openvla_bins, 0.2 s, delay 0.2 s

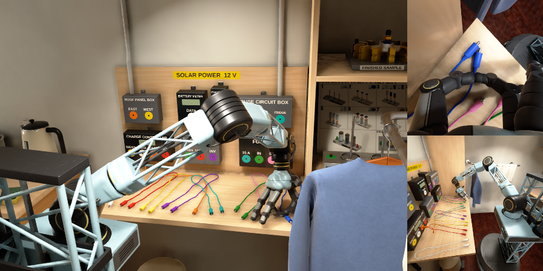R 301 302 1514, 5 100 5, -90 6 -42, 0, tips 0 -13 157, 30 113 166, 0 6 161, -30 113 166. Base. Camera 836, -5 -93 -35

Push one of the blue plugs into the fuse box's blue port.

125 120 127 128 128 128 0 128 128 128 128 124 131 128 128 128 128 124 130 128 128 128
